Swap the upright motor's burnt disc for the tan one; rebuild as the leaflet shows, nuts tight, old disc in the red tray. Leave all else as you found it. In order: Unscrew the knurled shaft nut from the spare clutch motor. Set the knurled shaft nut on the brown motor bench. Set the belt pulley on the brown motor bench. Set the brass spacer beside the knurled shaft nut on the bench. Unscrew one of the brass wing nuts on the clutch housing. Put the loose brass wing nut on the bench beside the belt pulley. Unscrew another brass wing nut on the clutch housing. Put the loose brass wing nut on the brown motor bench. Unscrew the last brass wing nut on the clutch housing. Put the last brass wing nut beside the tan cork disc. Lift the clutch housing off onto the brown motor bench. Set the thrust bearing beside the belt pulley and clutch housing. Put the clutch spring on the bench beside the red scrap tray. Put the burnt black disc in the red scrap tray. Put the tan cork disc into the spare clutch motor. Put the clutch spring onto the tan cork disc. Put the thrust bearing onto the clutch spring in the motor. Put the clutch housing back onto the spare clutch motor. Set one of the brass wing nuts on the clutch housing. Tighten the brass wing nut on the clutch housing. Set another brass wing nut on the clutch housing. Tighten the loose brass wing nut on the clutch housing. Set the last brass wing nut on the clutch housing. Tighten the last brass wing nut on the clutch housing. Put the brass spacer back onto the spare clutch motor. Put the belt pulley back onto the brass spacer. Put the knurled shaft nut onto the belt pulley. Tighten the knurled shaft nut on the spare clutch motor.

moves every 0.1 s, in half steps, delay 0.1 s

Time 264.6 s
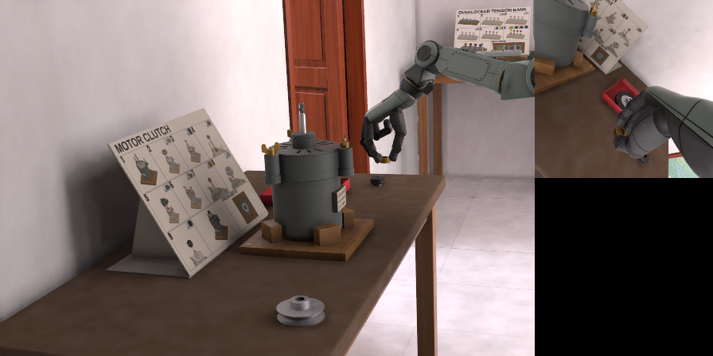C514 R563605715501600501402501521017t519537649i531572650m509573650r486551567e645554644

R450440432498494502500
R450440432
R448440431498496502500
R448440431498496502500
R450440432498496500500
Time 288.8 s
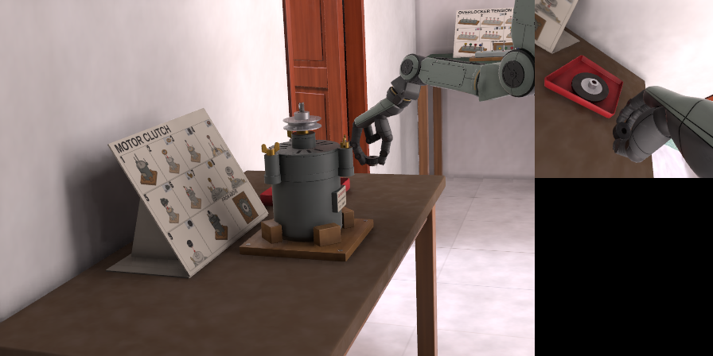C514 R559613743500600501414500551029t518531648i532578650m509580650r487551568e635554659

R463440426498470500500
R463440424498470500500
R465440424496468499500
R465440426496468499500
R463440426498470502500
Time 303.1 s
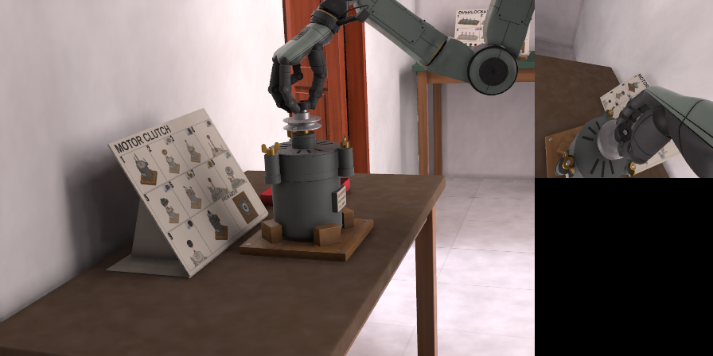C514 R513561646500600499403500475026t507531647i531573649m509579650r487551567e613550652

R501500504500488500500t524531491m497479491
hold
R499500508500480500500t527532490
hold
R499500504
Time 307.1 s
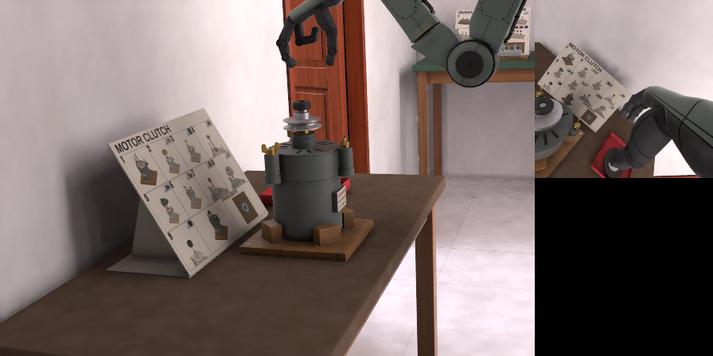C514 R521542689500600500403500526070t519512648i531601649m508600650r487548579e606547663

hold
hold
hold
hold
hold
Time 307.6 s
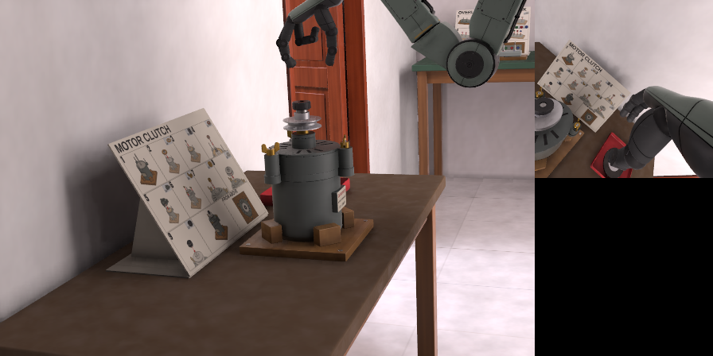C514 R521542689500600500403500526070t519512648i531601649m508600650r487548579e606547663

hold
hold
hold
hold
hold
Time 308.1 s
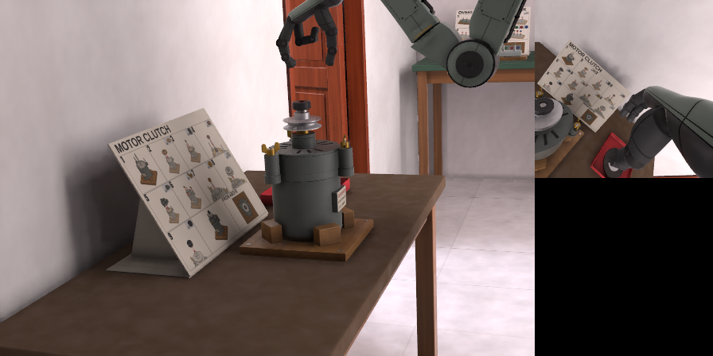C514 R521542689500600500403500526070t519512648i531601649m508600650r487548579e606547663

done
